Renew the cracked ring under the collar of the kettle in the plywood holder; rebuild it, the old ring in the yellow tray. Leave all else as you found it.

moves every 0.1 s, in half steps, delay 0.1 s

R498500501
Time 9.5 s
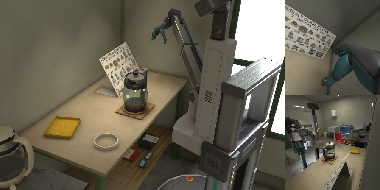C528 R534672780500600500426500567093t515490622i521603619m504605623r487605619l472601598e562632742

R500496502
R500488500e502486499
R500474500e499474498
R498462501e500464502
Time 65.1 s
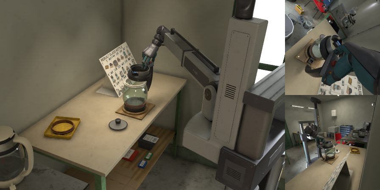C528 R513692713478597514448501415084t515497622i523597621m506595623r492528564l483531557e543644708

R468506462498494500500
R478506464
R488504479
hold
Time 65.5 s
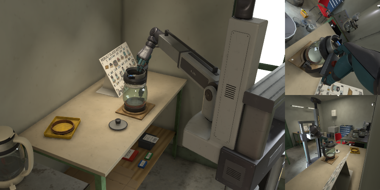C528 R505694705478597512454501411084t515497622i523597621m506595623r492528564l483531557e535646702

hold
hold
hold
hold
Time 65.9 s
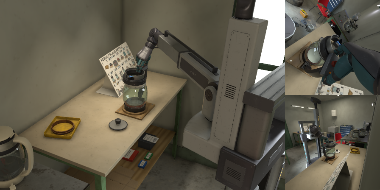C528 R505694704477597512454500411084t515497622i523597621m506595623r492528564l483531557e535646701

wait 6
Rt501534499
hold
Rt501534498i500487502
Rt502534498
hold
hold
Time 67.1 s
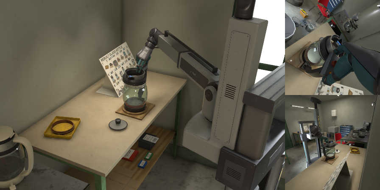C528 R505694704477597512454500411084t515497622i523598621m506596623r492528564l483531557e535646701

Ri500486503
hold
hold
hold
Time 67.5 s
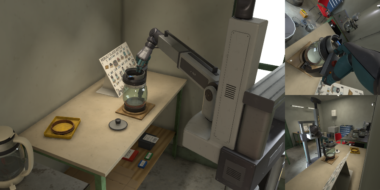C528 R505694704477597512454500411084t515498622i523598621m506596623r492528564l483531557e535646701

hold
R502502500
R506506499498498500500
R506508501497498497500
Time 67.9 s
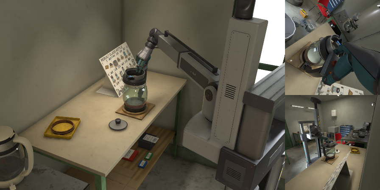C528 R505694704477597512454500411084t515498622i523598621m506596623r492528564l483531557e535646701

R504508501
R502510500498498500500
R500510500
R500508500
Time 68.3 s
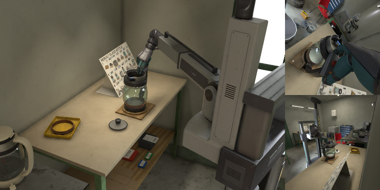C528 R506697704479597510455500410084t515497622i523598621m506596623r492528564l483531557e535648702

R500510500t503533499
R500510500m499485500
R500508500
R500508500t503534498
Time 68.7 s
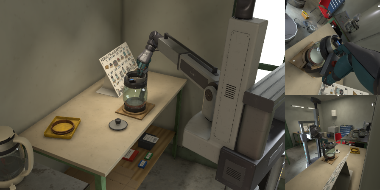C528 R506699704479597510456500410084t515497622i523597621m506596623r492528564l483531557e535651702

R500508500
R500510502
R500514502
R500516500m500486500
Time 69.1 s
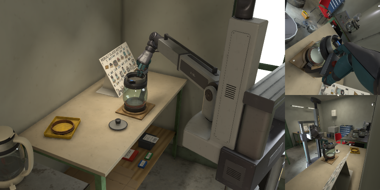C528 R506701704478597510456500410084t515497622i523597621m506595623r492528564l483531557e535652702

R500520502
R500524502
R497502503500500500500t503533499i500484503
R498500501
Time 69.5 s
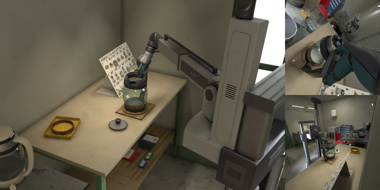C528 R506701704478597510455499411084t513497622i522597621m506595623r492528564l483531557e535653703

Rt502533499
Ri500485502
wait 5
R500502500t501517501i500493501m500493500r500500499
R500500500t500501500i500501500m500501500r500500501l501500500
Rt500499500r499500500l500500499
Rm500501500r500500499l499500500
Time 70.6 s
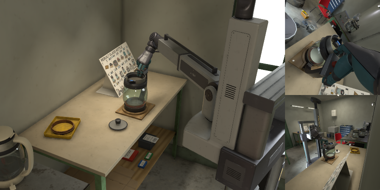C528 R506701704478597510455499411087t514495622i523598621m506596624r492528565l483531556e535652702

Ri500501500m500501500r500500499l500500501
Rt500499500m500501500l500500501
Rt500497500i500504498m500505500r500500501
Rt501496500i501506498m500507500r500501505l500500505
Rt501498500i501504498r500501505l500500509
Ri501501499m500504499l501499508
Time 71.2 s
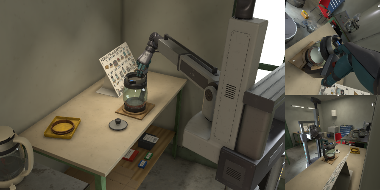C528 R506701704478597510455500410093t514490622i523603619m506602624r492529568l482531559e535652702

Rt501500500r499502507l500501507
Rr499502506
Rr499502506l500502505
Rr500501503l500501502
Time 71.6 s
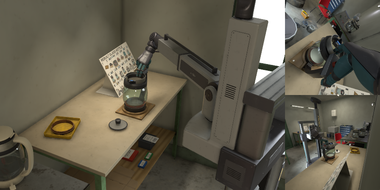C528 R506701704478597510455500410093t515490622i524603619m506605623r491531576l482531567e535652702

Rl500501502
hold
R500482500
R500458500l501500501
R493452488
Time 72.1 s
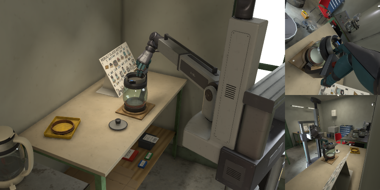C528 R506700704478597510455500410093t515490622i524603619m506605623r491532578l482532570e535651702

R482460471
R472474452
R465490439
R467500439498500500500
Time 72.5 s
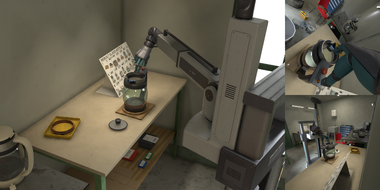C528 R502691698478597511455500410093t515490622i524603619m506605623r491532578l482532570e533643696

R474502453
R484506472
R494514490
R498518500
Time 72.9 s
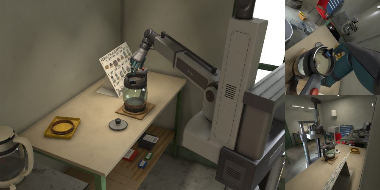C528 R497691687479597510455500411093t515490622i524603619m506605623r491532578l482532570e528644686

R500520502
R500516502
R500510502
R500510502
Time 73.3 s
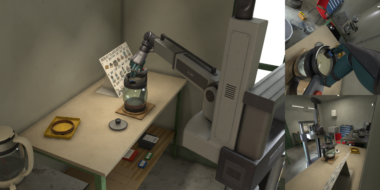C528 R496695687478597510455499410093t515490622i524603619m506605623r491532578l482532570e528647686

R500512502
R500512502
hold
hold
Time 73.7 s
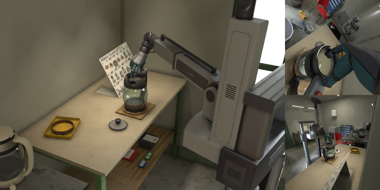C528 R497696687479597511455501411093t513489622i524603619m506605623r491532578l482532570e528648685

Rt504501500
Rt504501501
Rt504503501i500490503m500499500
R497492503t502506500i500477504m500495500
R498468501t502509500m500492500
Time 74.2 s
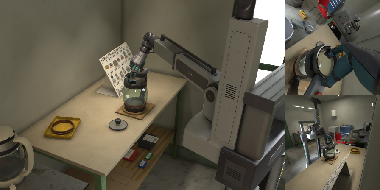C528 R497696687479597512455501411093t513489622i524601619m506605623r491532578l482532570e528648685

R485458474t500510500i500486501m500490500
R469470439t500510500m500489500
R458484416t500511500m500489500
R455492410t500511500m500489500
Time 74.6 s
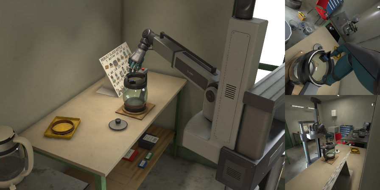C528 R493689680479597510455500410070t515501622i524579623m506594623r491532578l482532570e525642680

R456496408t500510500m500489500
R455500410t500508500m500495500
R457504418498506500500t500502500m500496500
R464506432496516499500t500501500
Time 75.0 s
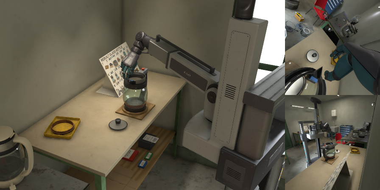C528 R483688659479597510455500411051t515514622i524579623m506581623r491532578l482532570e518641661

R470512444494524499500t500501500m500498500
R473520449492532498500t500503500i500497501m500498500
R476530453493536496500t500499500i500500501m500499500
R479538458493536496500t500501500i500499500m500499500
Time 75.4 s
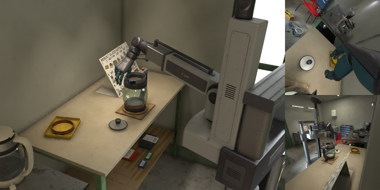C528 R476691645483598510440498420048t515516622i524578623m506579623r491532578l482532570e515644646

R481544467493534496500i500501500m500501500
R485552474493534496500
R490556483495536497500i500501500
R493560488495536497500
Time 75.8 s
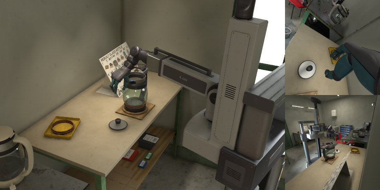C528 R472701637489599509421497439047t515516622i524578623m506579623r491532578l482532570e515652635

R497562495493536496500
R498562500493536496500m500499500
R500562502495534497500
R500562502495534497500
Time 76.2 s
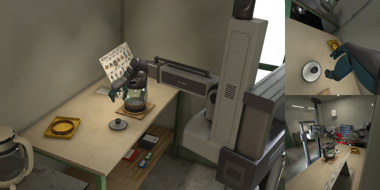C528 R471714635495600506407497464047t515516622i524578623m506579623r491532578l482532570e517663629

R500560502495536497500
R501562504495536497500
R501554504495530497500
R500544502495524497500
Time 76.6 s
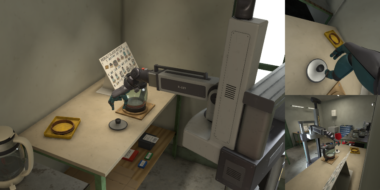C528 R471728635499600502400499490047t515516622i524578623m506578623r491532578l482532570e518674625

R500526502499516498500
hold
hold
R500500502
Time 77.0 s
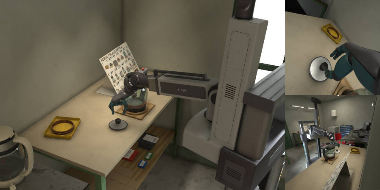C528 R471735635501600500400501503047t515516622i524578623m506578623r491532578l482532570e518679623

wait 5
R501500502
hold
hold
R497524505
R492550506
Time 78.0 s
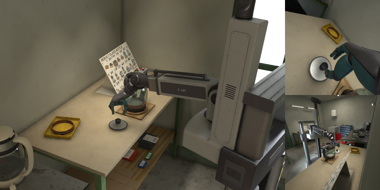C528 R471735635501600500400501503047t515516622i524578623m506578623r491532578l482532570e518679623

R492556506500500502500
R497550503t500501500i500498500m500498500
R501542502t500504500i500495500m500495500
R501530502t500508500i500491500m500492500
